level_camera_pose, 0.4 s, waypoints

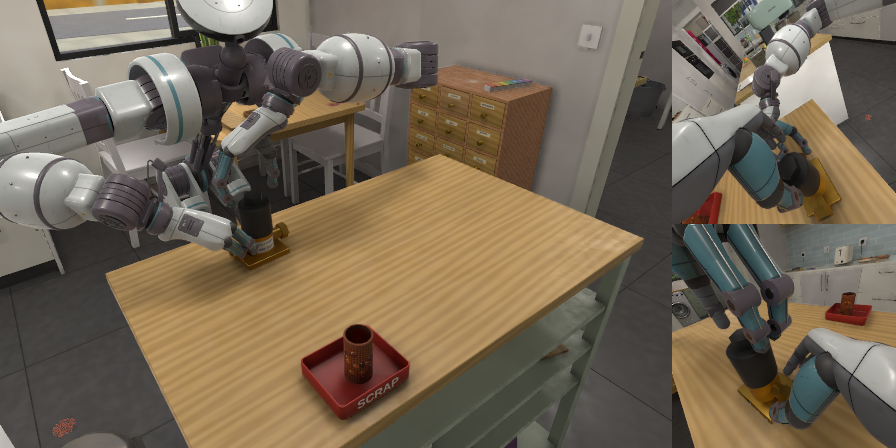R -227 561 842, 31 76 57, 87 1 -49, 35, tips 22 19 153, 22 94 154, 9 56 86. L -192 445 882, 0 100 -1, 79 0 61, 84, tips 23 -5 153, 30 -111 155, 5 -109 155. Camera 1463, -1 52 85, 100 3 0
R443640460531576557587501451035t500500500i500500500m500500500 L452611470500600499579500561084t500500500i500500500m500500500

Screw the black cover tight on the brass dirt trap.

R437627457532577555586501449046t500494501i500509500m500499507 L452598477498599484571512569112t499513500i500486500m500485500
